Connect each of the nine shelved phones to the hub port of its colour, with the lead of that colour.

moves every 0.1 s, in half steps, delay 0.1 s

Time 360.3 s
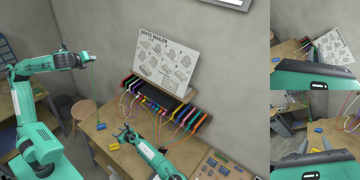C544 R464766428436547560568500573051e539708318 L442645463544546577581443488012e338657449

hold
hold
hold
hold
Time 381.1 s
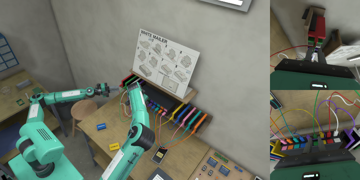C544 R514741471532588534428500569021e502679360 L465750515598500521500400501020e321748479

hold
hold
hold
hold
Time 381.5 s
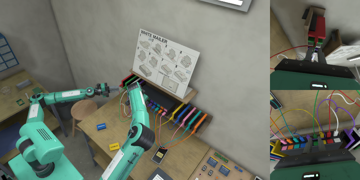C544 R514741471532588533428500569021e502679360 L465750515598500521500400501020e321748479

hold
hold
hold
hold
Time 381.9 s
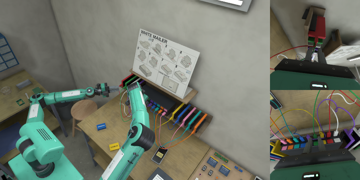C544 R514741471532588533428500569021e502679360 L465750515598500521500400501020e321748479

hold
hold
R497498494 L499496496
R492496488 L492494488
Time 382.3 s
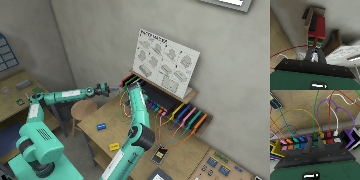C544 R514741471532588533428500569021e502679360 L465750515598500521500400501020e321748479

R485492478 L482488481500498500500
R471484464 L464478468
R459476451500498500523e495464469 L449468458500500500525
R455466438 L436458453
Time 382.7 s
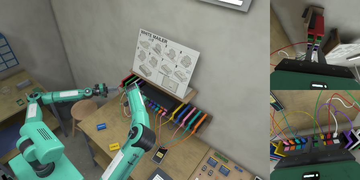C544 R511740467532588534428500569021e503675357 L461748511598500521500400501020e316744478

R461458432 L431450456
R473456440 L439450464
R486456450 L453452476
R491458456 L458454485
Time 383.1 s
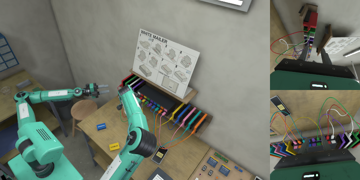C544 R502731454533588534427500569044e502666345 L446738503598500522500400501045e301734471

R493464463 L464462488
R494470470e495484477 L472468488
R495474474 L476470489
R498474474 L478470491
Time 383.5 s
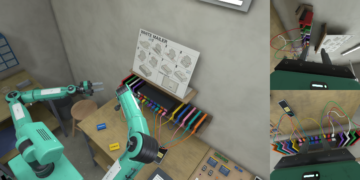C544 R500723446532588534427500569044e502661337 L438730500598500521500400501045e294728466

R499476476 L480472491
R498480480 L480474491
R496486484 L485480492
R497492491
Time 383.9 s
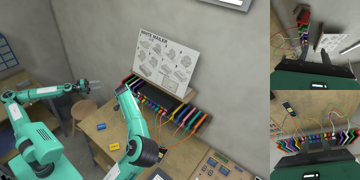C544 R499719441532588534427500569044e502659333 L434725499598500521500400501045e290724462

L497496497
hold
hold
hold
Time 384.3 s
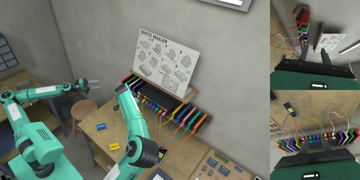C544 R499718441532589534427500569044e502658332 L433724499598500521500400501045e289724462

hold
hold
hold
hold
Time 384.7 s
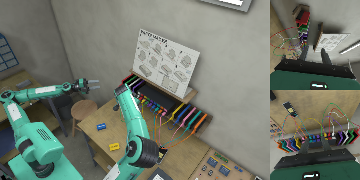C544 R499718441532588534427500569044e502658332 L433724499598500521500400501045e289724462

hold
hold
hold
hold
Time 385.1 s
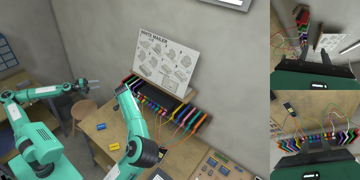C544 R499718441532588534427500569044e502658332 L433724499598500521500400501045e289724462

done
